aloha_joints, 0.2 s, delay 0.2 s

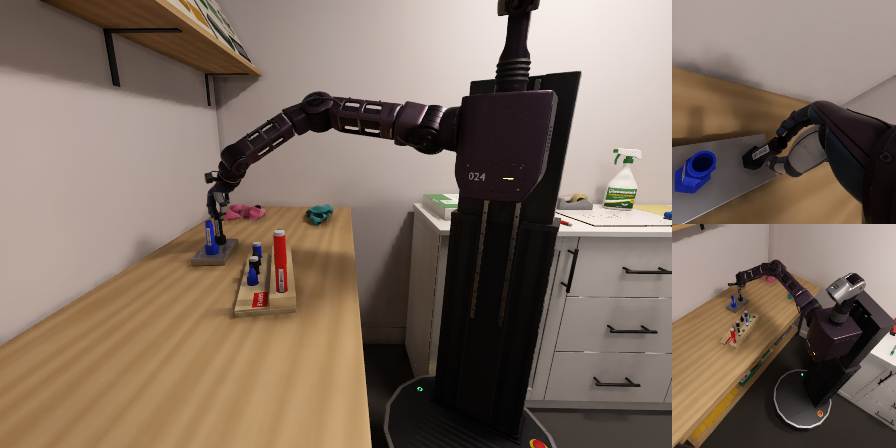R joints -42 108 -3 63 79 -49 94, 344 -704 912, 1 -4 -100, -10 -99 4, 29, tips 13 18 104, 20 60 106, 5 60 105, -9 34 55, -18 33 50. Torso joints 649. Base. Camera 873 139 1146, -77 -58 -27, -60 80 0
[-0.725, 1.881, -0.058, 1.108, 1.386, -0.863, 1.647, 0.36, 0.013, 0.018, 0.104, 0.020, 0.060, 0.106, 0.005, 0.060, 0.105, -0.009, 0.034, 0.055, -0.018, 0.033, 0.050, 0.649, 0.000, 0.000, 0.000]

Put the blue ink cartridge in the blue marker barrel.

[-0.184, 1.984, -0.473, 1.508, 1.310, -0.894, 1.681, 0.34, 0.013, 0.019, 0.104, 0.020, 0.060, 0.106, 0.005, 0.060, 0.105, -0.009, 0.034, 0.055, -0.017, 0.033, 0.049, 0.650, 0.000, 0.000, 0.000]
